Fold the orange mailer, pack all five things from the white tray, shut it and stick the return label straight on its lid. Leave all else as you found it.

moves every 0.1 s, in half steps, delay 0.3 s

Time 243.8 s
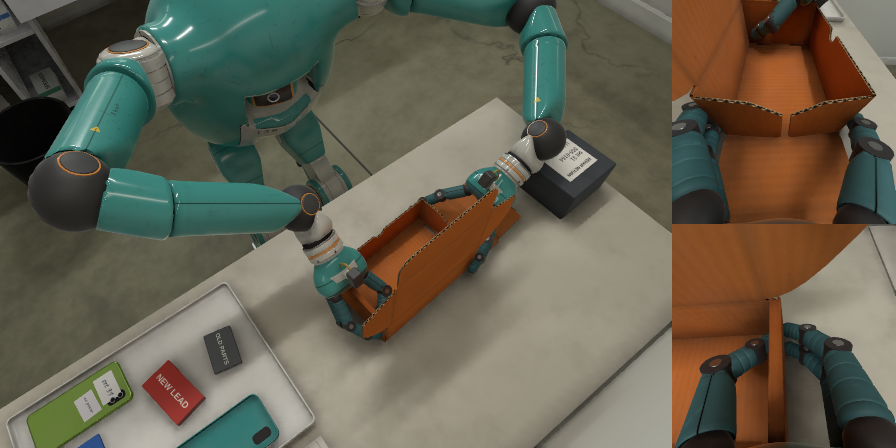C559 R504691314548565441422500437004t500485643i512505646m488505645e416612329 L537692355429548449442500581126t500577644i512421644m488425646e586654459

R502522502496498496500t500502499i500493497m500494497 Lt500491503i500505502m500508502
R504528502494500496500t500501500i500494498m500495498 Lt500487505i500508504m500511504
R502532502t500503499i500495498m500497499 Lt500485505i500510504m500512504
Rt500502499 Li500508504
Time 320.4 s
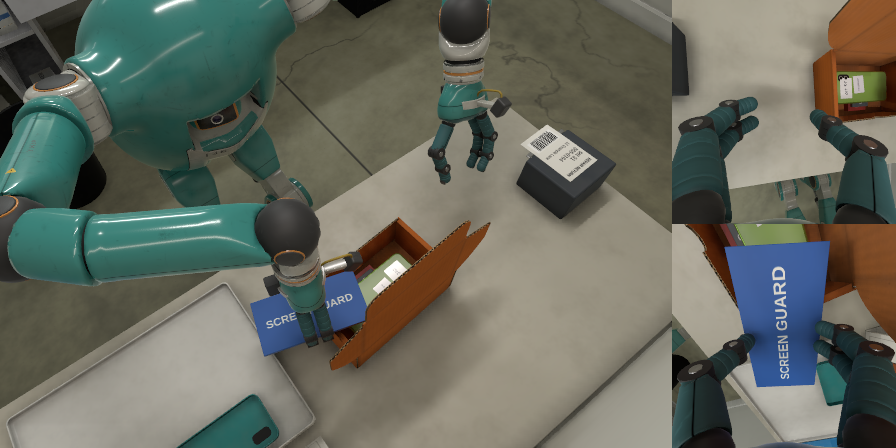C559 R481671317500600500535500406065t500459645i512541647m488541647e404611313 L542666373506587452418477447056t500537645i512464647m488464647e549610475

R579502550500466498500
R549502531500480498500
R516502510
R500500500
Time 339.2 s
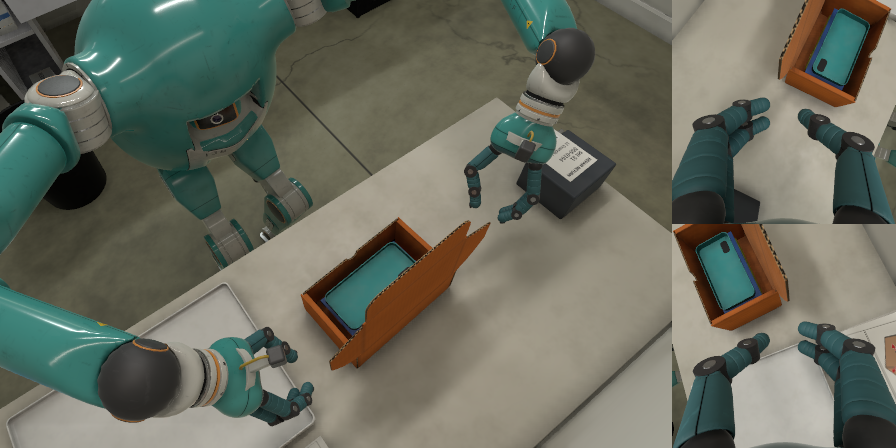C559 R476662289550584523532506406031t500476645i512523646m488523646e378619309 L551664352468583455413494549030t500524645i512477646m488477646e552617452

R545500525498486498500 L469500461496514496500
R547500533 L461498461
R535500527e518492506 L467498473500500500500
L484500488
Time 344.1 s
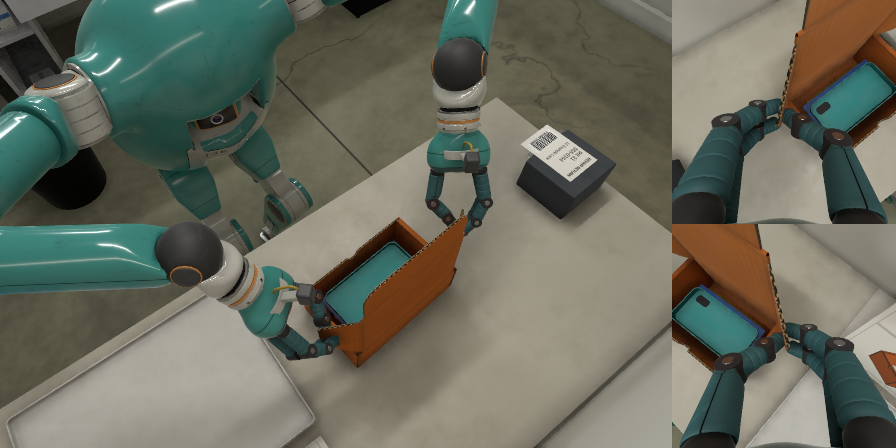C559 R485663303558579481474496404000t500494645i512506646m488509646e378609312 L536664345508579440400505492000t500505645i512492646m488489646e548606452

R505502522500538494500 L480504501494462500500
R507502522502538494500 L480504499494462500500
R509500520502538494500 L480504495494460502500
R511502520500538492500e548484509 L478504495494462502500
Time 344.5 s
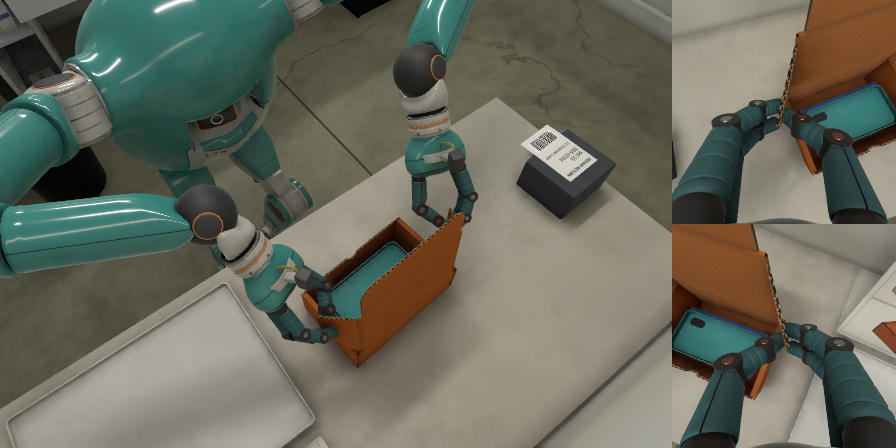C559 R486663307554577466451496413000t500494645i512506646m488509646e381607313 L532664345523577441405504468000t500505645i512492646m488489646e546603449

R513504522500538492500t500522487m500478489e552484511 L478504493494462502500
R515502522502538492500e556488513 L478504489492462502500
R517502520500536492500 L478506489490464500500
R513508522496534488500 L478510491488468498500e471492447
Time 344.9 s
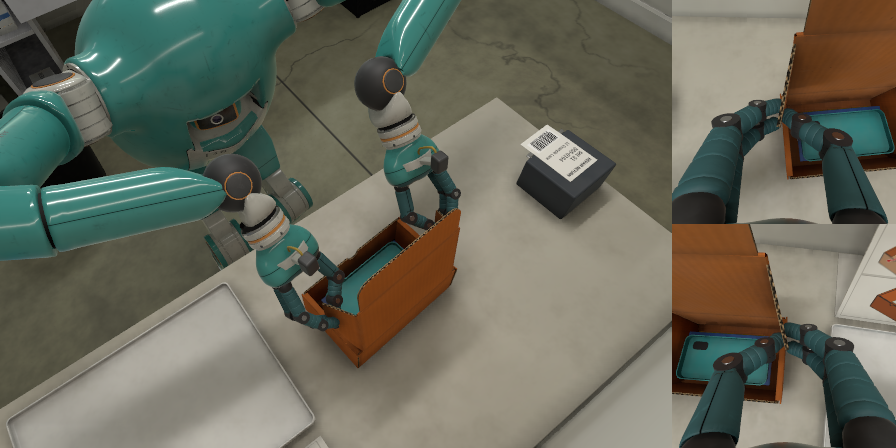C559 R487664311546575452429499430000t500494645i512506646m488509646e390604314 L528665345539575446418501443000t500505645i512492646m488489646e542600440

R507514524492528484500 L478516497484472494500
R497520522483512480500i500481490m500480490 L480524509478486487500
R486528518475496479500 L486532518475502479500
R480532515471488481500 L491536522477512477500
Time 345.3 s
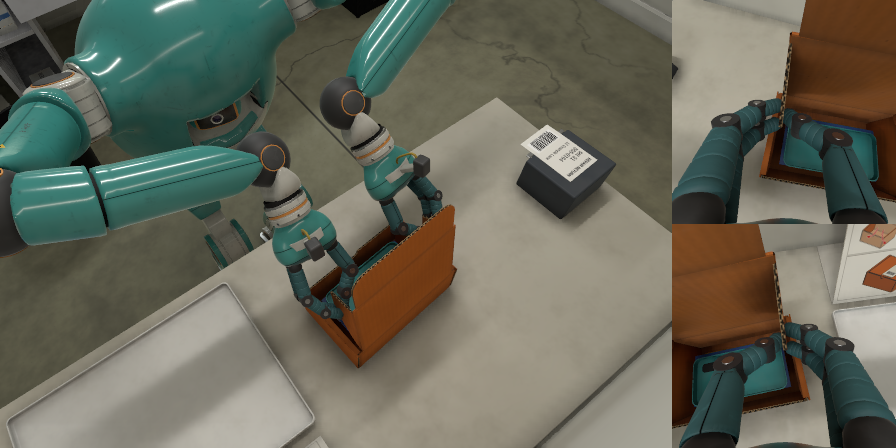C559 R490665314537570439413504451000t500494645i512507646m488508646e403603317 L524666343552570452435496424000t500505645i512492646m488490646e536598428

R480530513474484485500 L495536520479516477500
R488520508484488490500 L496526512488512486500
hold
hold
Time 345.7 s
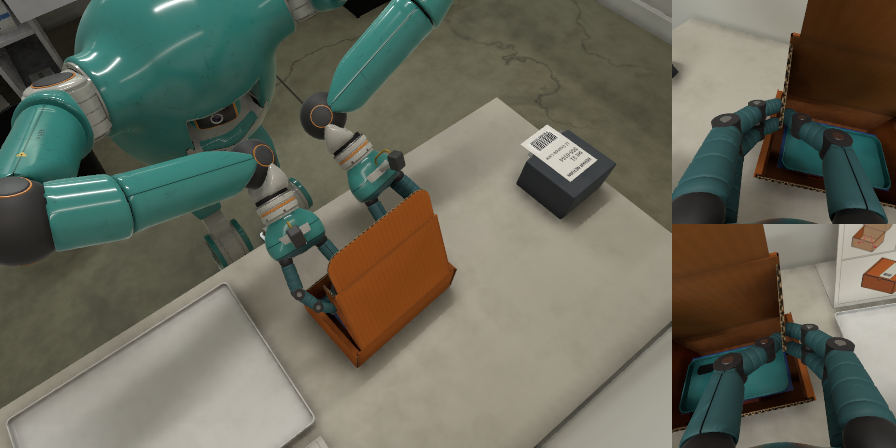C559 R487670317548552429415507448000t500494645i512507646m488508646e407607316 L522671346561552440433493426000t500505645i512492646m488490646e535601423

hold
Rt500512495i500490496m500490496 Lt500479488i500519491
Rt500501500i500499500m500499500
Rt500499500i500501500m500501500
Rt500498500i500502500m500503500
Rt500497499i500503499m500503499
Rt500491499i500508499m500508499
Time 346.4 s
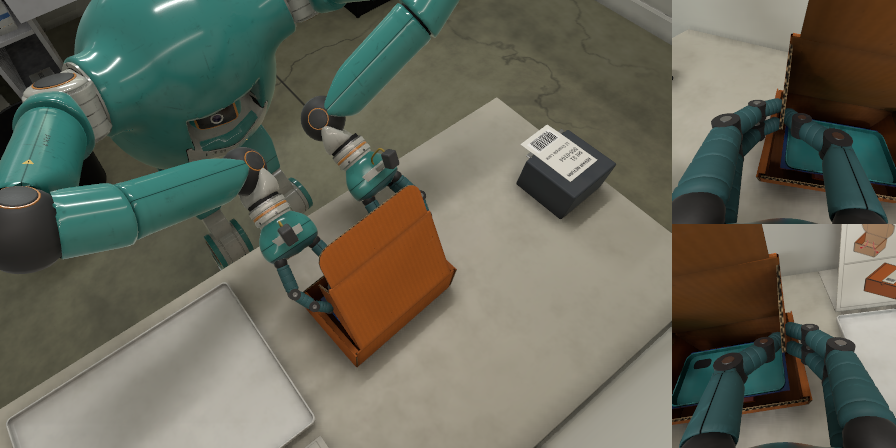C559 R486672318552547429417507445000t500492646i512508647m488509647e407609315 L521672347561546436430493429000t500505645i512492646m488490646e536604422

Rt500483500i500517499m500517499
Rt500478501i500523500m500525499
Ri500518500m500524498
Ri500509501m500511500 L502506500
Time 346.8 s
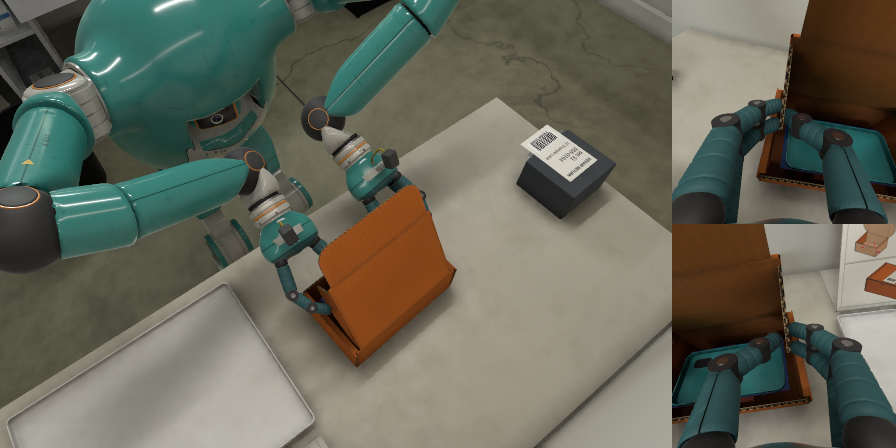C559 R486672318552547429417507444017t500484645i512517646m488518646e407609315 L521672347561546436430493429000t500505645i512492646m488490646e536604422

Rm500500501
Ri500499500m500494501
Ri500499500
hold
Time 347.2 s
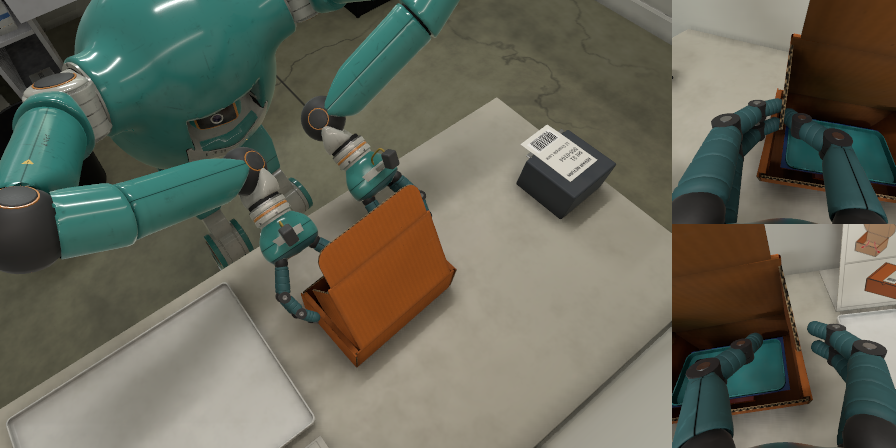C559 R486672318552547429417507444051t500468646i512533647m488538646e407609315 L521672347561546436430493429000t500505645i512492646m488490646e536604422

hold
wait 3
R488502516e506492506
R469504547502500502500e514488510
R461496553510504502500
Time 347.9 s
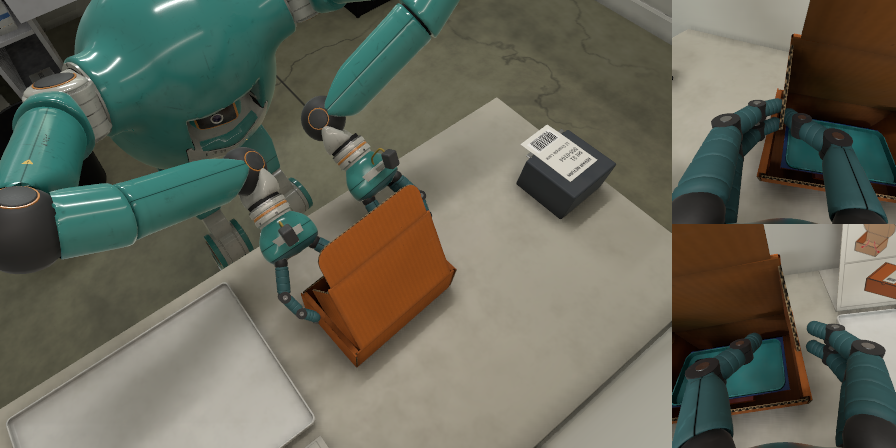C559 R486672318552547429417507444049t500467646i512532647m488532646e407609315 L521672347561546436430493429000t500505645i512492646m488490646e536604422

R469476533520512497500
R478464513528518495500
R486460502532520495500
R492456498532520493500
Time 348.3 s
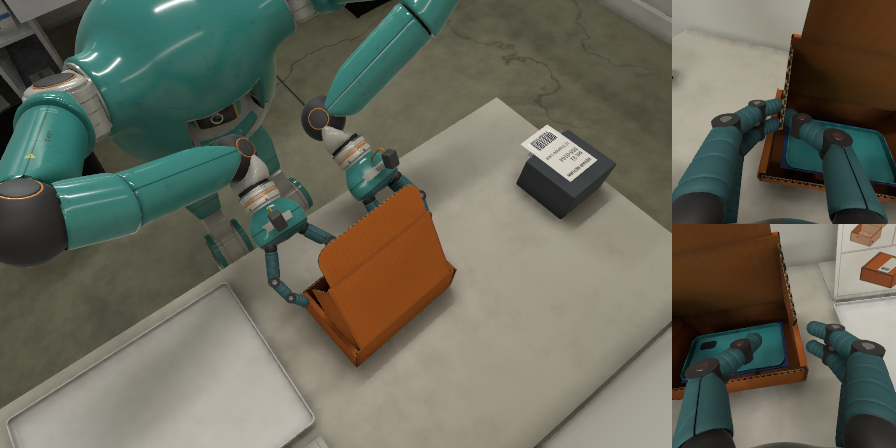C559 R480672326551550430417508445049t500467646i512532647m488532646e408607316 L521672347561546436430493429000t500505645i512492646m488490646e536604422

R494454498532520491500
R494452498530520489500e460478503
R496450500528520487500e466478507
R502446502526520485500e474482507
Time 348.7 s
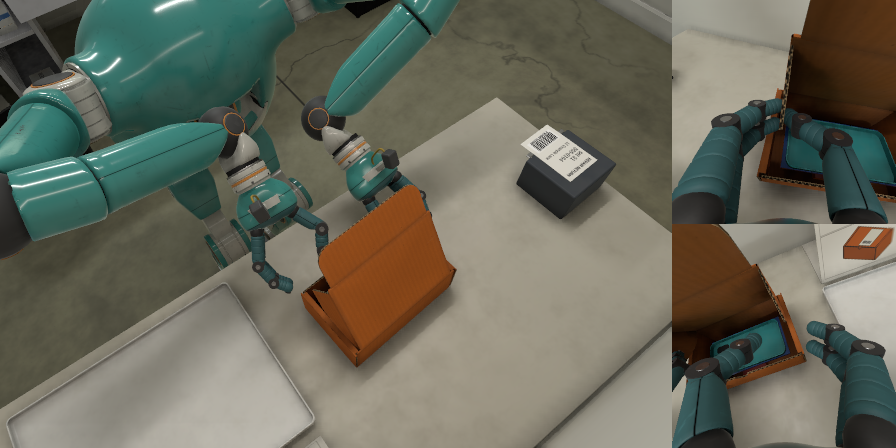C559 R477664327544563436411523461049t500467646i512532647m488532646e400603316 L521672347561546436430493429000t500505645i512492646m488490646e536604422

R506442504524522481500e482484506
R510438506519522477500e490490504
R514438510517522478500e502500500
R518440510517522476500
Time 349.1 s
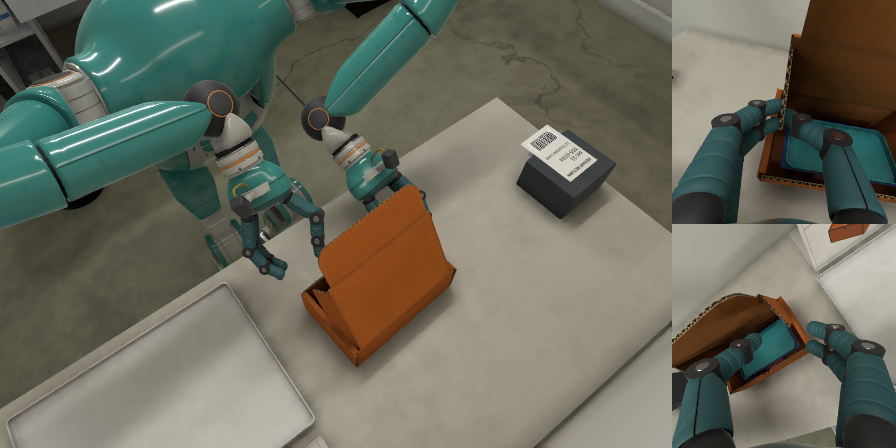C559 R476651328541572444410540484049t500467646i512532647m488532646e392598317 L521672347561546436430493429000t500505645i512492646m488490646e536604422

R524444509515524476500 Li500519490
R530450509515524476500
R538460507515522476500
R548468505515522476500
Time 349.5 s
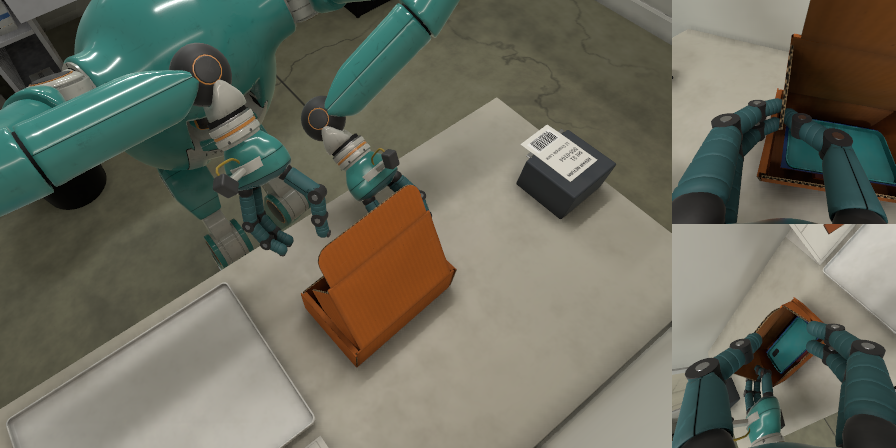C559 R479638330545572447418556506049t500467646i512532647m488532646e393596318 L521672347561546436430493429000t500505645i512492646m488490646e536604422

R556474507515522474500
R560478506515522474500
R562480504515522476500
R564482504515522476500e549494521
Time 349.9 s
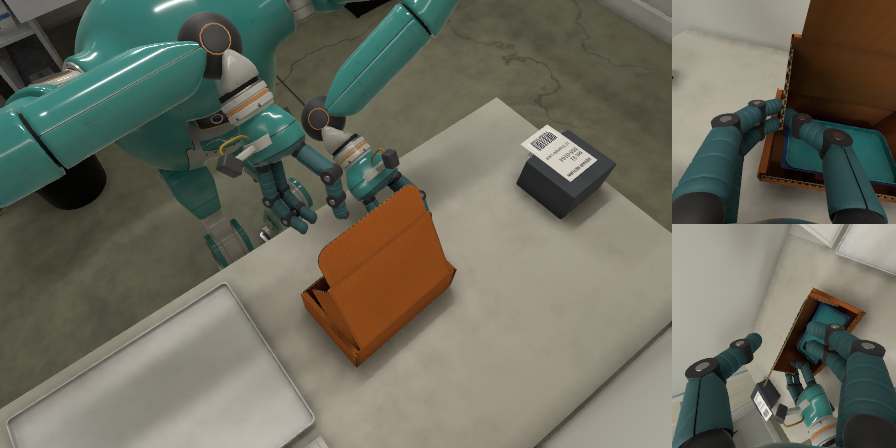C559 R487630332548570447430567524049t500467646i512532647m488532646e398595320 L521673347561546436430493429000t500505645i512492646m488490646e536604422

R564482504513524474500
R548486505511518480500
R524494503
hold
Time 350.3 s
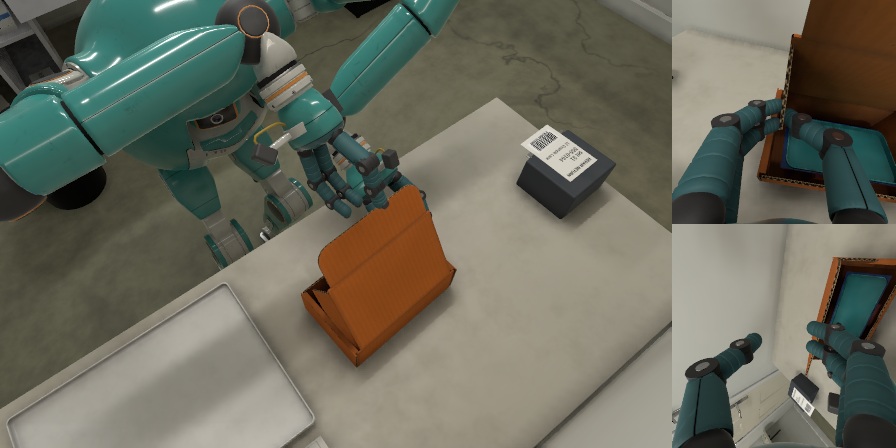C559 R501625333552567446449574543049t500467646i512532647m488532646e409594323 L521673347561546436430493429000t500505645i512492646m488490646e536604422

hold
hold
R496522502
R492542508500502500500
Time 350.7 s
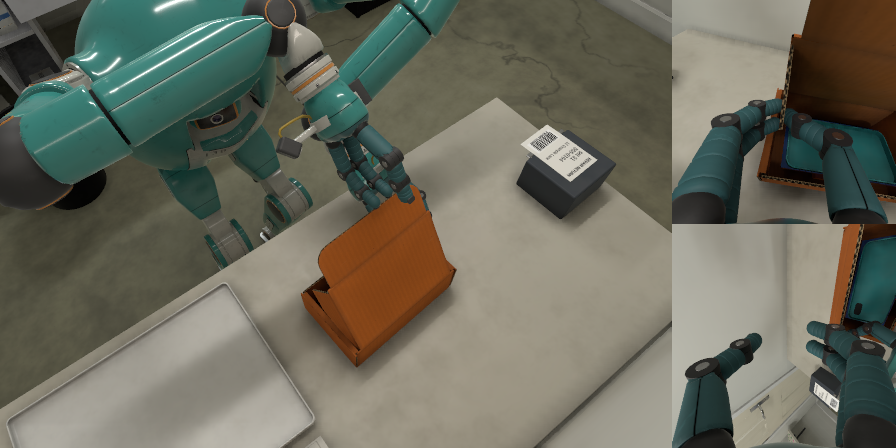C559 R507623334553565445460576551049t500467646i512532647m488532646e414594326 L521673347561546436430493429000t500505645i512492646m488490646e536604422

R488548512
R486546516504500502500
R486544516506500504500
R490548514508500508500
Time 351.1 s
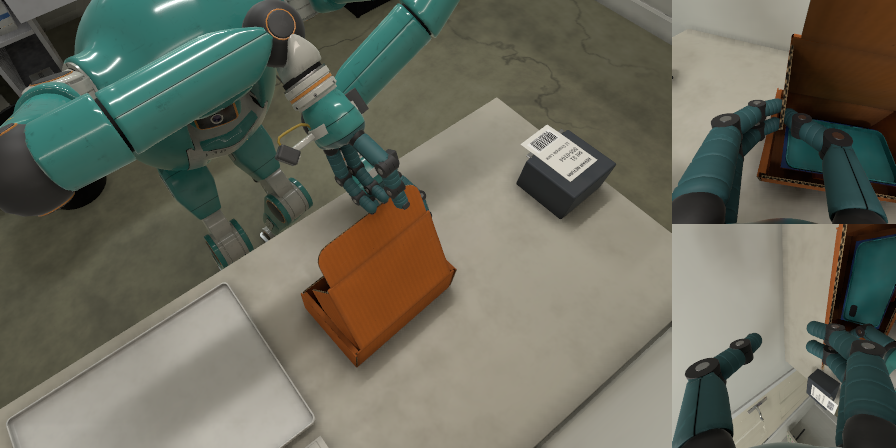C559 R506630336553564445460576551049t500467646i512532647m488532646e414596324 L521673347561546436430493429000t500505645i512492646m488490646e536604422

R496554506512500512500i500506502m500503501
R504556496516500514500i500509503m500506502e508518494
R512546488520498517500i500511503m500507503
R512534486525498521500i500510502m500506502 L498498500
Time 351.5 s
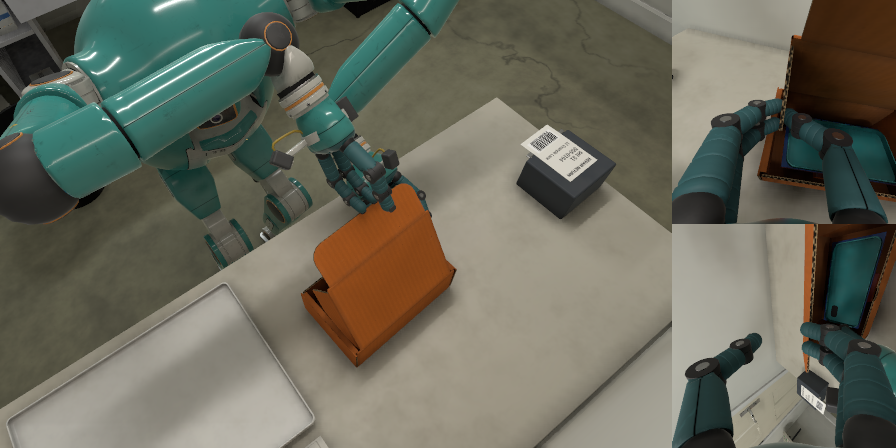C559 R503637340551569448457572554042t500467646i512525644m488527645e414598323 L521673347561547436430493429000t500505645i512492646m488490646e536605422

R510526488527498523500
R510524488529498523500i500507501m500503500
R510524488529498521500
R510524490529498521500
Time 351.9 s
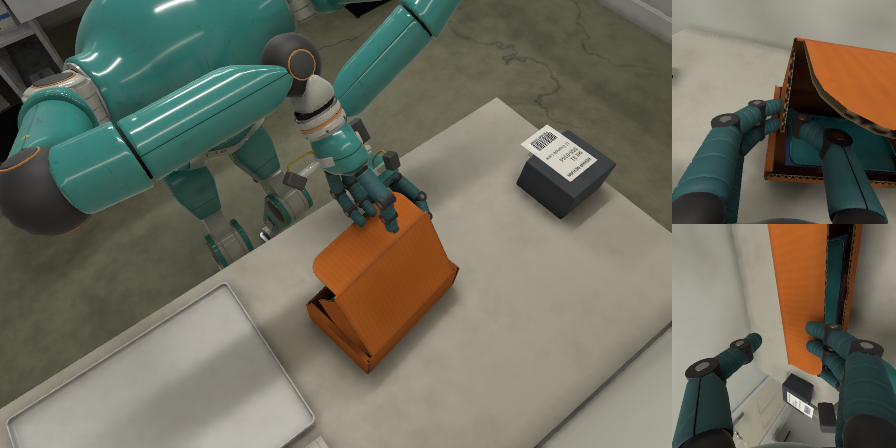C559 R504645338538585463446553566049t500467646i512532647m488533647e417603322 L522673347561547436430493429000t500505645i512492645m488490646e536605422

R508522490527498523500m500499499
R508520490527498523500m500497499
R508522490527500523500
R508522492529500521500
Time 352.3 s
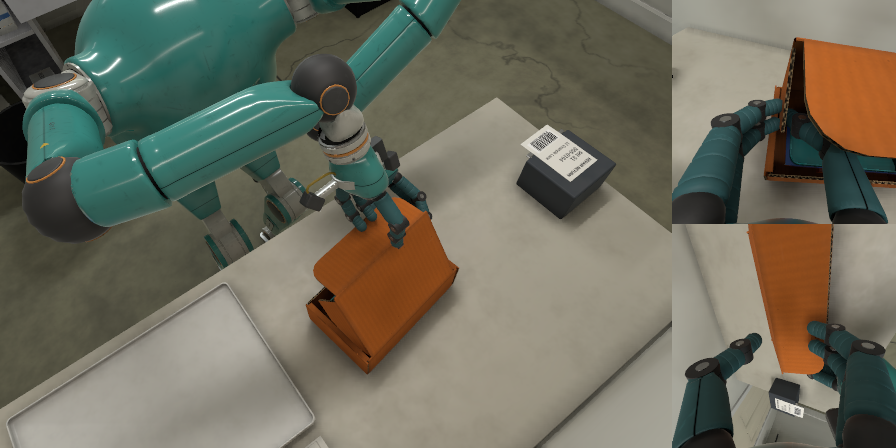C559 R506649336525595480440532573050t500467646i512533647m488535647e421606322 L522673347561547436430493429000t500505645i512492645m488490646e536605422

R506522492529498521500i500504500
R506520492527498521500
R504514494516498514500i500501500
R502508498
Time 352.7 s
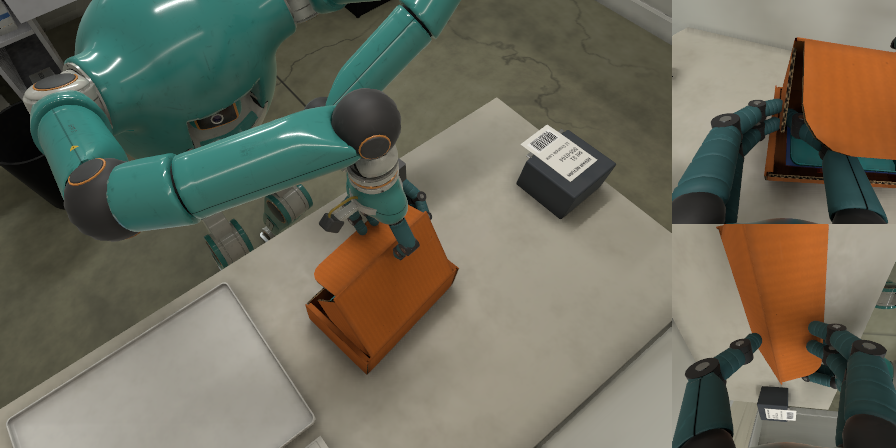C559 R507652335509600500436505577050t500467646i512534647m488533646e429611325 L521673347561547436430493429000t500505645i512492645m488490646e536605422

Ri500497500
Ri500496500
Ri500496500m500500501 Lt500484492i500514494m500516493
Ri500495500m500500501 Lt500494497i500505498m500505498
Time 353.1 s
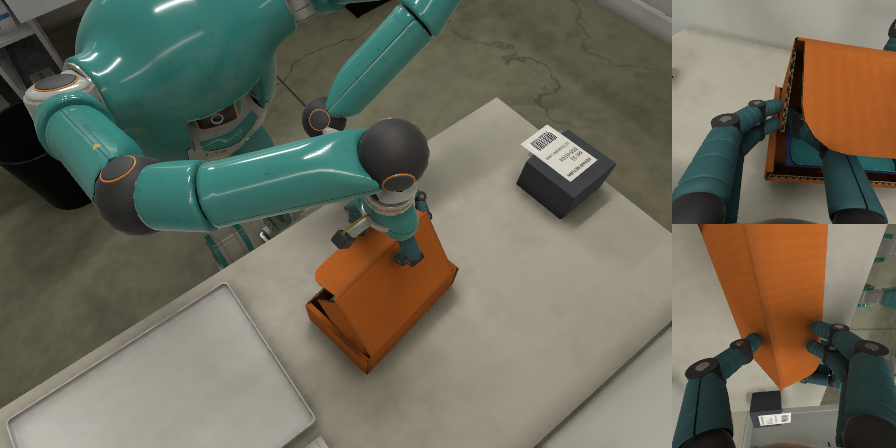C559 R507654334500599510435492576051t500467646i512536647m488532646e435614328 L521673347561547436430493429000t500505645i512492645m488490646e536605422

Ri500495499 Lt500501500i500499500m500499500
Ri500495500 Lt500502500i500498500m500498500
Ri500495499 Lt500503500i500497500m500497500
Ri500495499 Lt500504500i500496500m500496500
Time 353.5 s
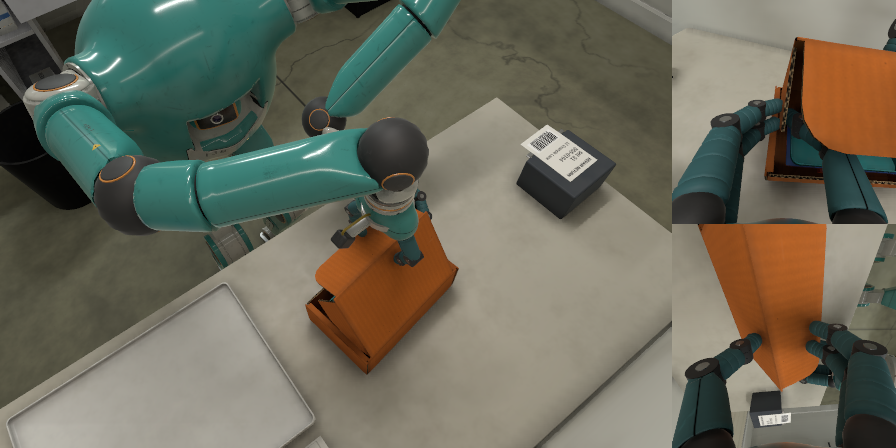C559 R507654334500599510435492576050t500467646i512535647m488532646e435614328 L521673347561547436430493429000t500506645i512492646m488489646e536605422

Ri500494499 Lt500513500i500488500m500489499
Li500487500m500489499
Li500492501m500493500
Li500499501m500500501
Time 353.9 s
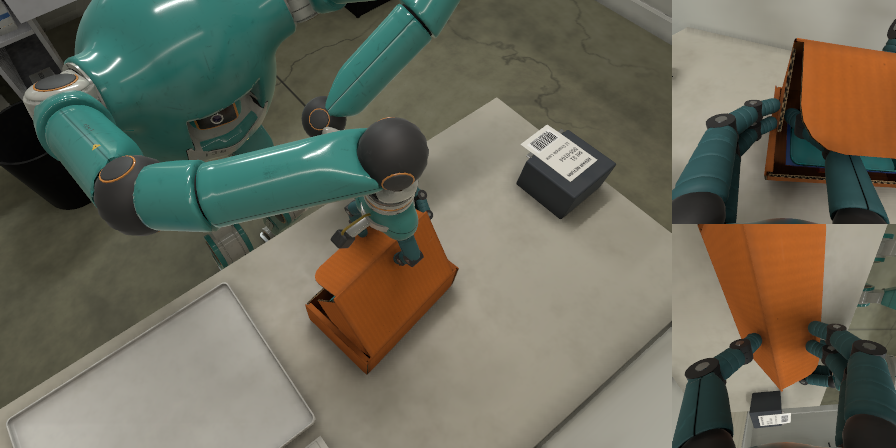C559 R507654334500599510435492576049t500467646i512533647m488532647e435614328 L521673347560547436430493429007t500510645i512487646m488485647e536605422

Rt500500499i500494499
Lm500503500
hold
Ri500494500
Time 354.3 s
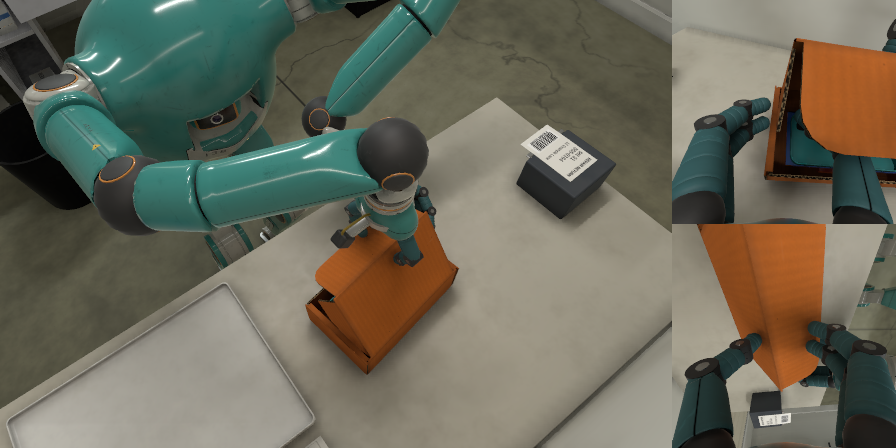C559 R507654334500599510435492576049t500467646i512533647m488532647e435614328 L521673347560547436430493429025t500520645i512478647m488477647e536605422

L496500504m500501500
Ri500494500 L477502525502500500500e492492494
L459504545504502502500e490488494
Rt500500501 L473496551508506510500e507480530
Ri500494499 L497488544513510520500e530478575
